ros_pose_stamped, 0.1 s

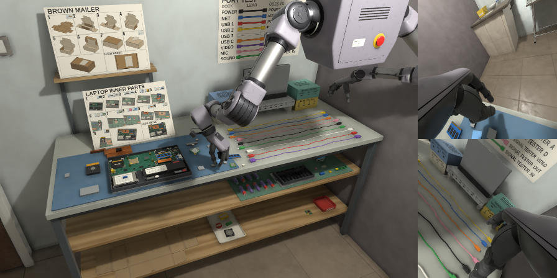R 320 -370 172, 0 0 -100, 97 25 0, 96, tips 15 -12 123, 26 105 124, 5 106 125, -16 106 122, -40 102 103. L 133 435 57, -3 5 -100, 74 67 1, 2, tips 15 -33 125, 21 -56 126, 5 -43 75, -11 -40 66, -27 -38 59. Base. Camera -831 858 814, 80 -31 -52, -36 -93 0
right_pose: {position: {x: 0.3200, y: -0.3699, z: 0.1725}, orientation: {x: 0.614, y: 0.789, z: 0.001, w: 0.001}}
right_gripper: {position: 0.0960}
right_thumb: {thumb_x: 0.0150, thumb_y: -0.0120, thumb_z: 0.1231}
right_index: {index_x: 0.0259, index_y: 0.1055, index_z: 0.1244}
right_middle: {middle_x: 0.0050, middle_y: 0.1063, middle_z: 0.1253}
right_ring: {ring_x: -0.0161, ring_y: 0.1062, ring_z: 0.1217}
right_little: {little_x: -0.0397, little_y: 0.1020, little_z: 0.1032}
left_pose: {position: {x: 0.1333, y: 0.4348, z: 0.0573}, orientation: {x: -0.407, y: -0.913, z: -0.017, w: 0.026}}
left_gripper: {position: 0.0015}
left_thumb: {thumb_x: 0.0147, thumb_y: -0.0330, thumb_z: 0.1247}
left_index: {index_x: 0.0211, index_y: -0.0556, index_z: 0.1263}
left_middle: {middle_x: 0.0050, middle_y: -0.0434, middle_z: 0.0746}
left_ring: {ring_x: -0.0113, ring_y: -0.0400, ring_z: 0.0658}
left_little: {little_x: -0.0271, little_y: -0.0379, little_z: 0.0590}
base: {forward: 0.0000, left: 0.0000, turn_left: 0.000}

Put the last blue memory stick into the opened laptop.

right_pose: {position: {x: 0.3199, y: -0.3701, z: 0.1726}, orientation: {x: 0.614, y: 0.789, z: 0.001, w: 0.000}}
right_thumb: {thumb_x: 0.0150, thumb_y: -0.0119, thumb_z: 0.1231}
right_index: {index_x: 0.0259, index_y: 0.1054, index_z: 0.1244}
right_middle: {middle_x: 0.0050, middle_y: 0.1062, middle_z: 0.1253}
right_ring: {ring_x: -0.0161, ring_y: 0.1062, ring_z: 0.1218}
left_pose: {position: {x: 0.1656, y: 0.3952, z: 0.0555}, orientation: {x: -0.333, y: -0.942, z: -0.030, w: 0.028}}
left_gripper: {position: 0.0087}
left_thumb: {thumb_x: 0.0147, thumb_y: -0.0297, thumb_z: 0.1242}
left_index: {index_x: 0.0219, index_y: -0.0640, index_z: 0.1258}
left_middle: {middle_x: 0.0050, middle_y: -0.0434, middle_z: 0.0738}
left_ring: {ring_x: -0.0114, ring_y: -0.0400, ring_z: 0.0653}
left_little: {little_x: -0.0271, little_y: -0.0379, little_z: 0.0591}
